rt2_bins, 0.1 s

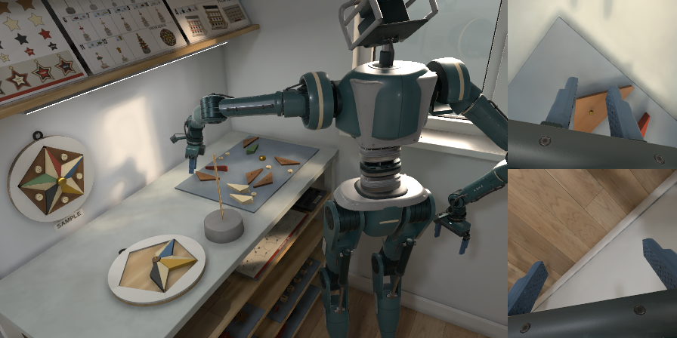R 39 -334 629, 0 2 -100, 95 33 1, 110. L 374 660 925, 3 21 -98, 98 -20 -1, 34. Base. Camera -1105 499 1700, 87 -6 -48, -11 -99 -8

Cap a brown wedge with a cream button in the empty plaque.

0 128 128 128 128 128 128 0 128 128 128 128 128 128 177 131 126 126
